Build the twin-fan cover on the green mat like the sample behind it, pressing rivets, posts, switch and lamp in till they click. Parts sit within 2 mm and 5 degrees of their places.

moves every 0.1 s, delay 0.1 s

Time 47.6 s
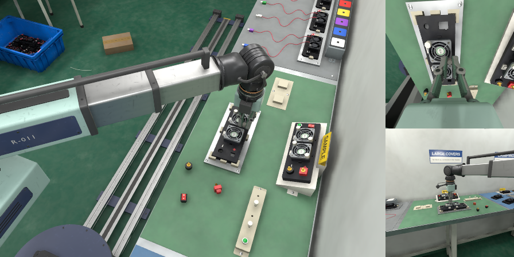C553 R541685394502600501592498462010e516628386

hold
hold
R500506500
R500501500500500500500
R500500500
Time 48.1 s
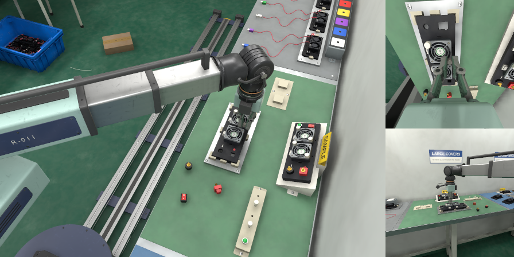C553 R541685394502600501592498462010e516628386

R500500500500500499510
R500500500500500499506
hold
R500500500500500500500
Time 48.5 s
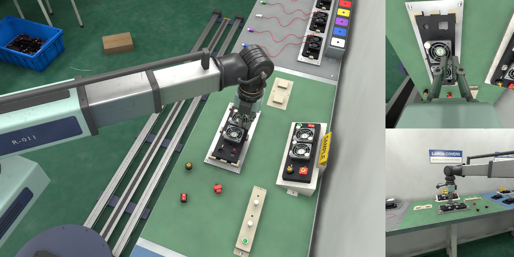C553 R541685394502600501592498462012e516628386

hold
hold
hold
R500493499
R500487495500500500507
